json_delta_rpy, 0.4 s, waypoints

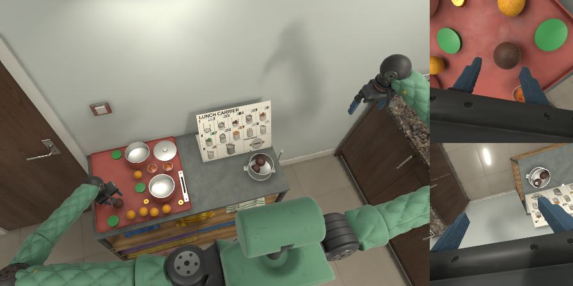R 473 -508 694, 0 0 -100, 0 100 0, 110. L 574 551 96, 2 -20 -98, -45 87 -19, 61. Base. Camera -71 227 1611, 49 -14 -86, -23 -97 3

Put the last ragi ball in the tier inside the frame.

{"right": {"position": {"x": -0.4, "y": -0.1, "z": 0.1}, "rotation": {"roll": 0.1, "pitch": 0.0, "yaw": 0.0}}, "left": {"position": {"x": -1.0, "y": -0.6, "z": -40.8}, "rotation": {"roll": 0.0, "pitch": -0.5, "yaw": 0.0}, "grip": 0.63}}
